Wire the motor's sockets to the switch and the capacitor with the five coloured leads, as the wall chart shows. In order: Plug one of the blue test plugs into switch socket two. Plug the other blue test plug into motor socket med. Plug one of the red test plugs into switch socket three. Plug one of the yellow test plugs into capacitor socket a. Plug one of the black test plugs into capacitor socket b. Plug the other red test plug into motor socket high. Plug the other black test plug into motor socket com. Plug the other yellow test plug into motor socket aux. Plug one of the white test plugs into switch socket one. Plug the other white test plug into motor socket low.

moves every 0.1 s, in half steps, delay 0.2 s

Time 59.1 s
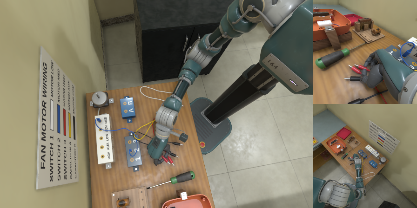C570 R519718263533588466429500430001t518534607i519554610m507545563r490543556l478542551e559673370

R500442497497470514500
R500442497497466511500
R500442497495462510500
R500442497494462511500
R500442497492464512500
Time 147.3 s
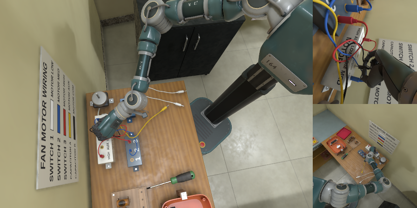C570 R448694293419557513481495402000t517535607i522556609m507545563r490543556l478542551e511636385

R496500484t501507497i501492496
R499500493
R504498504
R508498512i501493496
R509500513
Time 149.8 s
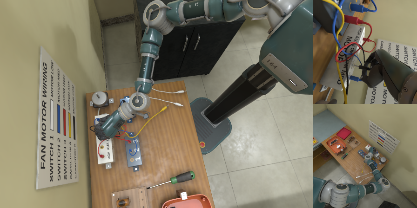C570 R448693293413548513481494402001t517535607i518556609m507545563r490543556l478542551e513639385

R501504499
R503504497
hold
hold
hold
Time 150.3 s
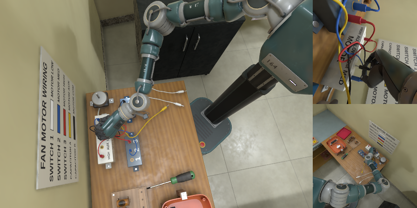C570 R448695293413547513482494402001t517535607i518556609m507545563r490543556l478542551e513639384

R503504500t502511494i502490494
R503508500t502513493i502488493
R504510502t503514492i503487492
R504512502t503517491i502484490
R504514504501500499500t504518489i500482487
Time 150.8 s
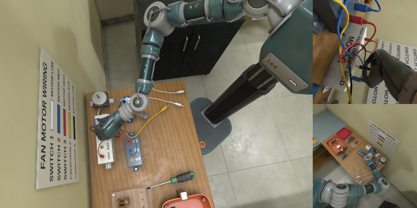C570 R448695293413547513482493402000t516535607i520556609m507545563r490543556l478542551e513640384

R504512502t505521488i504480486
R503512500t506522486i505478484
R503508500t506524484i506477482
hold
hold
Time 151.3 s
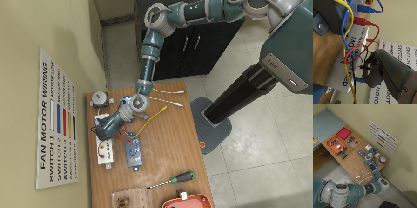C570 R448697293413548513482494402000t514536606i518556609m507545563r490543556l478542551e514641384

hold
R503502500t506522486i505479484m500500501r500500501l500500501
R504500502t505513492i503488491m500499505r500499504l501498502
Rt503502498i500500497m499501507r500498508l501497507
R503496500t503497500i500505499m499499509r500499506l501498507
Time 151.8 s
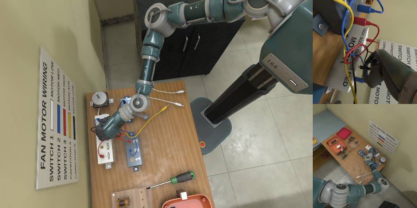C570 R448697293413548513482494402000t515536606i518556609m507545563r490542556l478542551e514641384

R501488501
R500476503t502497501i499504500m500499504r500500502l500500502
R499472501i500501500r500500502l500500502
R499474501t500500501
Rt500501500i500499500r500500501
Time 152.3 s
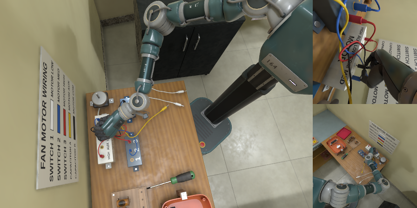C570 R448694294413548513482494402005t518533606i518562608m506543574r490541564l478539559e513639385

R501494501r500499501
hold
Rt499504500i500495500
hold
Rt500503500
Rt500499499
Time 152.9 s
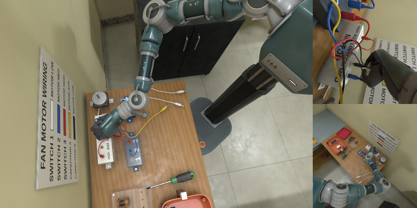C570 R447692294413548513482494402001t517535607i518559608m506543574r490540566l478539560e513638386

Rt501504497i501494497m500500499r500500498l501500498
Rt501510494i502489494m500500497r500500497l501500497
Rt502512494i503488493m500500497
Rt501506497i501494497m500500497r500500497l501500497
R504500499t500502499i500497499m500500497r500500497
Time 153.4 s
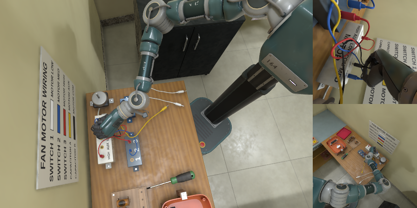C570 R447692294413548513482494402000t518539604i519553606m506543571r490540563l479539557e513638386

R504502499t500500501i500499501m500500497l501500498
R503506500m500500497r500501497l500500498
R504512502m500501498r500501498l500501499
R503520503r500502499
R503524503t501501500m500500501r500501501
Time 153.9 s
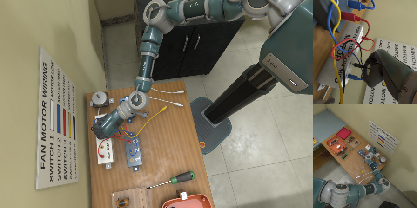C570 R448692294413548513482494402000t517538605i519554608m506543567r490540560l479539554e513638385

R504522504t501501500m500500502r500500502l500500501
R507526505t501500500i500498499m500500503l500500502
R504528504m500500503r500500502l500499502
R504530504r500500502
Rt504502500
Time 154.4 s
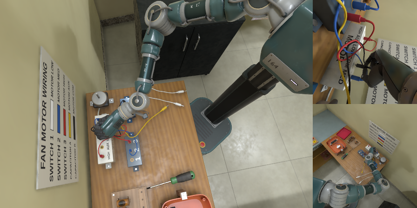C570 R448694294413547513482493402000t516538605i518556608m506544569r490541561l479540556e514640385

Rt505504500i501493497m500500499r500500499l500500499
R506518503t506505499m500500497r500500497l501501498
Rt506506499i502492496
Rm500500497r500500497l501501498
R506514503m500500497r500501497l500500498
R506510503t506505500i501492496m500500497l500500498
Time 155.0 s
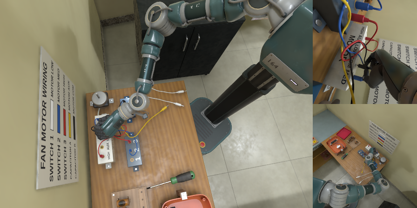C570 R447696294413548513482493402000t512537604i518557609m506544568r490541560l479540555e514640384

R506506503
R506502503m500501498r499501498l500501498
R506502503
Ri501493496
Rt505504500i501493497
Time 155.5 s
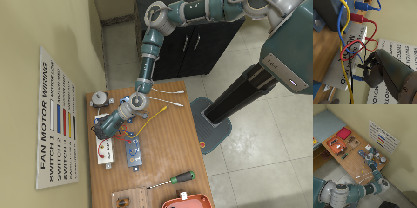C570 R448695294413548513482494402000t513538605i519557609m506544564r490542557l479541552e514640385

Rt505503500i501494497m500500501r500500501l500500501
Rm500500502
R504502502t504502500i500495497r500500502
R504500502t504500500i500498497m500499505l501499504
Rt504497501i500502498m500500506r500498506l500499503
R503498503t504496501i500503499r500499504l501498506
R504494502i500503499m500501504
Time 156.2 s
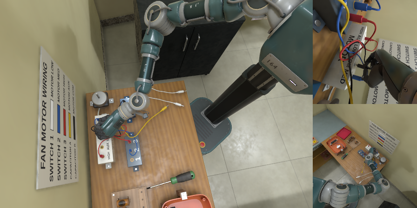C570 R448695294413548513482494402000t514537606i518558609m506544567r490542558l478541554e514640385

R501486499r500500502l501499504e493490501
R500482497m500500502r500500502e490488501
R500484497r500500502
R501488499m500499501r500500502
Rm500499501
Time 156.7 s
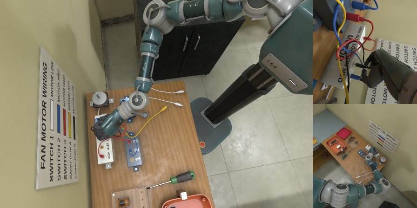C570 R448693294413548513482494402005t518533607i518561608m506545572r490541564l479539559e513638385

Ri500499500
Rt500503500i500497500m500500501r500499501
Rt500505500i501495500
hold
Rt500501499i500498499l500500499
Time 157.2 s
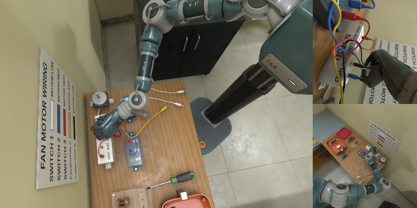C570 R447692294413548513482494402003t518533607i518561608m507544574r490541566l479539560e512638386

Rt501506496i501493496m500500498r500501498l500500498
Rt501512492i502489493m500500497r500500497l501500497
Rt501512493i502489494m500500497r500500497
Rt501508496i501493497m500500497r500500497l501501497
Rt500505498i500495499m500500497r500500497
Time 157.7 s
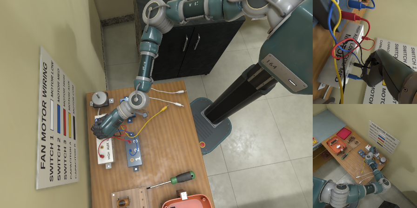C570 R447692294413548513482494402000t518539605i519554606m507544572r490540564l479539558e512638386

R503502500t500503499i500497500m500500497r500500497l500500498
R503504500t500501500i500499500m500500497r500500497l500500498
R503510500t500501500i500499500m500500497r500501498l500501498
R501516501m500500499l500501499
R501520501r500501500l500501501
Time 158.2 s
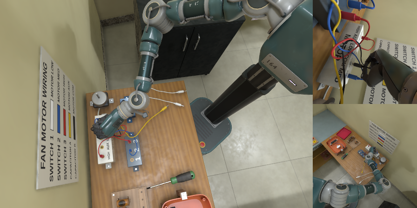C570 R447692294413548513482494402000t518539605i519554607m507544568r490540560l479539554e512638386

R501524501t502501500m500500502r500501501l500500502
R504522502i500498500m500500503r500500502
R504524504t502501500i500499500r500500502l501499502
R504526504m500500503r500499502
R504526504r500500502l500499502
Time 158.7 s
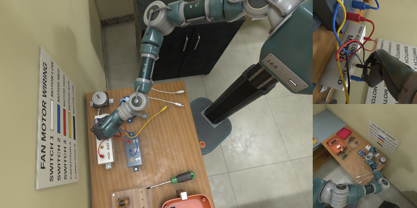C570 R447694293413547513482493402000t516538606i519556607m507544568r490541560l478540555e513639384

R504526504t502502500i500497500l500500501
Rt504503500i501494498m500500499r500501499l500500499
Rt505505499i501493497m500500497r500500497l501501498
Rl501501498
Rt506504500m500500497r499500497l500501498
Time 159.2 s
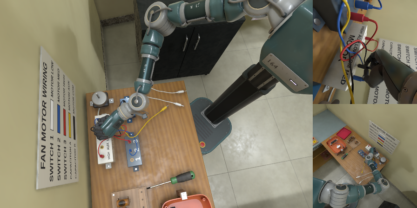C570 R447696294413548513482493402000t512538605i518557609m507544570r490541562l479540557e513640384

R504510502i501494497m500500497l500500498
R506506503
R504502502m500501498r500501498l500501498
R504500502l500501499
R504500502t505504499r500501499
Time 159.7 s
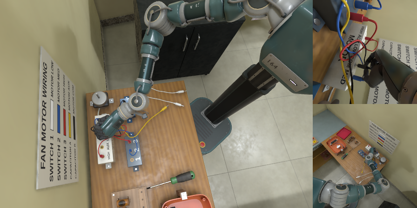C570 R447695294413548513482493402000t513538605i518557609m507544565r490541559l478540553e513640384

Rm500500501r500500501
Ri501495498l501500501
Rt504503500l501499501
Ri501496498m500500501r500500501
R504500502t504501500i501498498m500499503r500500502l501500502
R504496502t504498500i500501498m500500506l500500503
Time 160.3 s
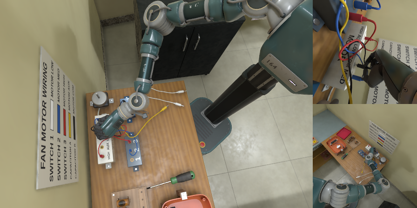C570 R447695294413548513482494402000t514538606i518557609m507544565r490542558l479541553e513639385

R503492500t503496501i499504499m499499507r500499506l500499503
R503488500m499500506l500499502
R504486502t501497500m500500502r500499505l500500502
R501488501m500500501r500500502l500500502
Rr500500501
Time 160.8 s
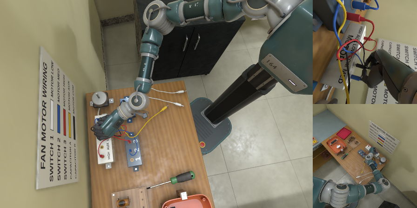C570 R448694294413548513482494402003t517534607i518560608m506543573r490541564l478540557e513639385

Rm500500501
R503498500t500503500i500497500l501499501
Rt500505500i501495500
Ri501495500
Ri501494499
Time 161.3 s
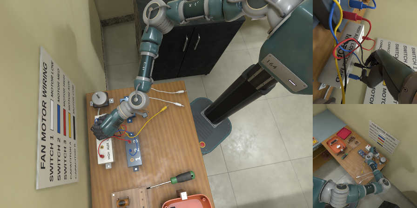C570 R447692294413548513482494402003t517534606i518560608m506543574r490540566l479539559e513638386

Ri500495499
Rt500501500i500499500
Rt500500499i500497499
Rt501505497i502492496m500500497r500500498l500500498
Rt501510494i502488493r500500497
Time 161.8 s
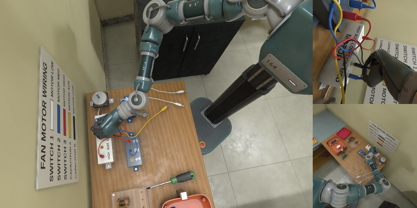C570 R447692294413548513482494402000t517537606i519555608m506543574r490540566l479539559e513638386

Rt502512493i503487492m500500497l501500497
Rt502513493i502487491m500500497r500500497
Rm500500497r500500497l501501498
Ri503487492m500500497r500500497l500500498
Rm500500497r500500497l500500498
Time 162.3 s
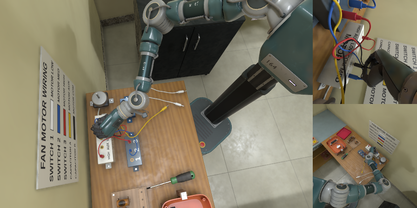C570 R447692294413548513482494402000t518539605i519552607m506544570r490540562l479539556e513638386

Rm500500497l500500498
Rm500500497r500501497l500501498
R506506500m500500497l500501498
R506512500
R506518500m500501498r499501499l500501499
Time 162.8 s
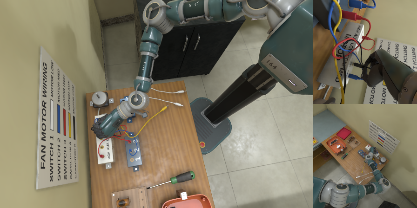C570 R447692294413548513482494402000t518539605i519552608m507544565r490541558l479540553e513638386

R506524500
R506528500
R506532503r500501499l500501499
R507532505
R508530503
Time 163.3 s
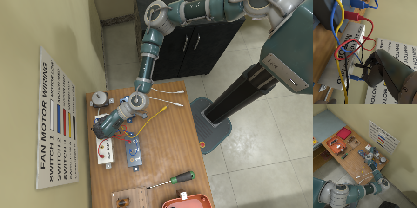C570 R447693294413547513481493402000t515540603i519552608m507545563r490542557l478541551e513639385

hold
hold
R510530502
R508532500
R508534500
R508534500
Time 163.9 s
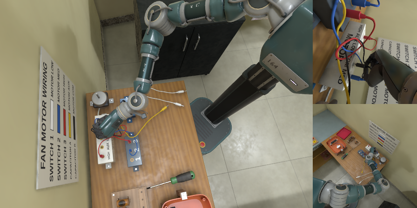C570 R446694294413547513481492402000t515541604i519551606m507545563r490542556l478542551e513640384

hold
hold
R508536503
R507538507
R507538507
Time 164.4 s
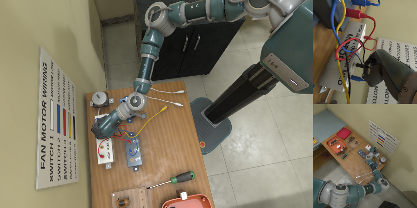C570 R446694293413548513481492402000t515541604i519551606m507545563r490542556l478542551e513640384

R510530505t504510495r500501500
Ri503487492
Rt505511494
hold
Rt506512493i503487491
R510520505t507514491i504484489
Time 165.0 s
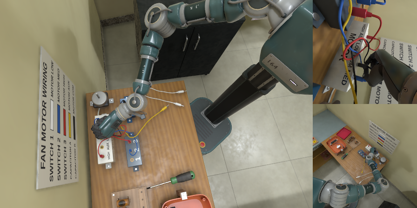C570 R445697294413548514481493402000t513542605i519550607m507545562r490543556l478542550e514641383

R510512505t508520486i505479483l500500501
R510504505t508521485i505479482
R510498505t508521484i505478481
R511492503t508521484e495490507
Rl501500500
Rt508521483
Rt508522483i505478480
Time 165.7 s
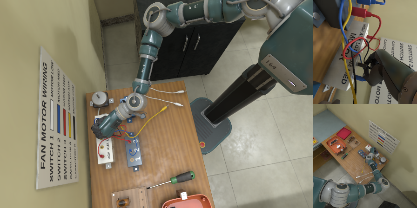C570 R445696294413548514481494402000t513543606i520550608m507545562r490543556l478542551e513640384

hold
R504496502500500500500
hold
hold
R506498500
R503498500500500500500
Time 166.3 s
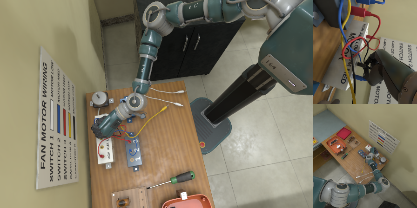C570 R445696294413548514481494402000t513544606i520550608m507545562r490543556l478542551e513639384

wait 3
Rt509521483
R507498502t508518486i504482484m500500501
R510498502500498500500t507504495i501496494m500499506r500500503l501498503
R514496503500496500500t504488501i498513500r500496506l500499505
Rt502483502i498518501m500498509r500498505l501498507
Rt506483503m499500509l500499505
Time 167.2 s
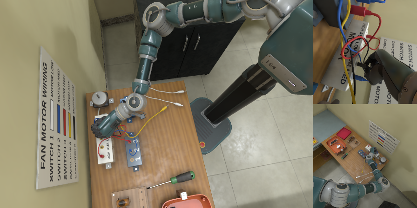C570 R445696294413548514481494402000t511547604i520547607m507544564r490543557l479541552e513639384

R504500502t505485503i498509500m499501509r500500502l500499503
Rt505491502i499502500m499502506r500500502
Rt503496501m500502504r500500502
Rr500500502l501500501
Rr500500502
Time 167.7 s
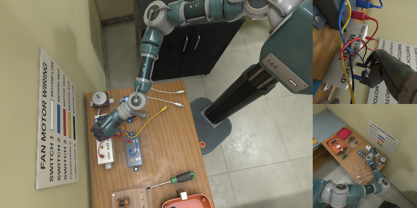C570 R447696294413548513482494402011t517528606i517566608m506543576r490540563l478539559e513639385

Rt501499500i500499500m500501501
hold
Rt500500501m500501500
R499502501
Rm500500499
Rt500500501
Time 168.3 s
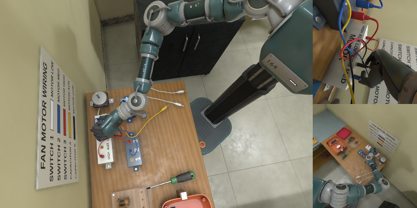C570 R447696294413548513482494402012t518528606i517565608m506544576r490540566l479539560e513639385

R500500500
R504494502m500499500
R513482499t500501501
R524468497
R533448497500498497500t499501500m500500499
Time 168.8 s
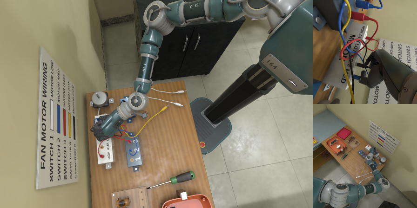C570 R447695294413548513482494402011t518528607i518565608m506543575r490540566l479539560e513639385

R534432499500496492500
R537424504505494485500
R542424510511492479500t500500499
R556436522514490474500
R569450531518490470500
